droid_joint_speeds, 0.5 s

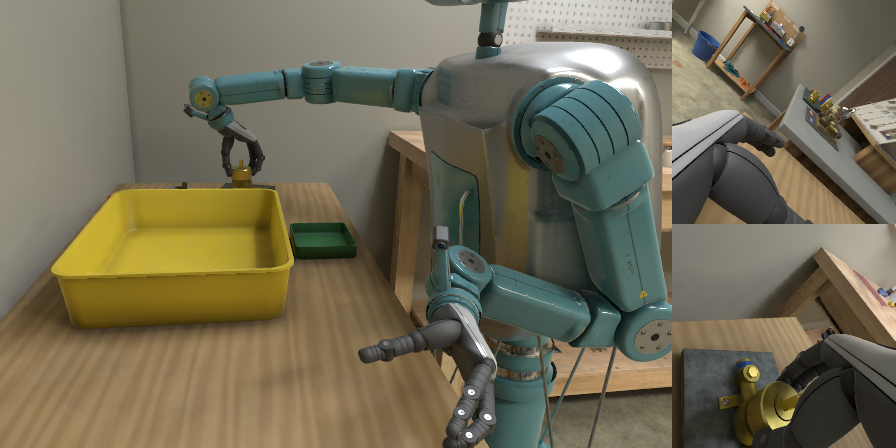R joints 107 53 -101 58 82 -115 155, 513 -530 76, 1 1 -100, -89 -46 -2, 45, tips 16 15 124, 21 75 125, 4 76 125. L joints -19 -1 -6 144 105 74 -21, 362 400 78, 88 46 -13, 47 -87 17, 96, tips 15 12 123, 21 -106 124, 4 -106 125. Torso joints 169. Base. Camera 522 797 390, -19 -93 -33, -98 18 4

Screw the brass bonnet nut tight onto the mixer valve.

[0.02, -0.12, -0.10, -0.33, 0.22, -0.02, 0.18, 0.69, 0.000, 0.000, 0.000, 0.000, 0.000, 0.000, 0.000, 0.000, 0.000, 0.00, 0.00, 0.00, 0.00, 0.00, 0.00, 0.00, 0.00, 0.000, 0.000, 0.000, 0.000, 0.000, 0.000, 0.000, 0.000, 0.000, -0.001, 0.000, 0.000, 0.000]
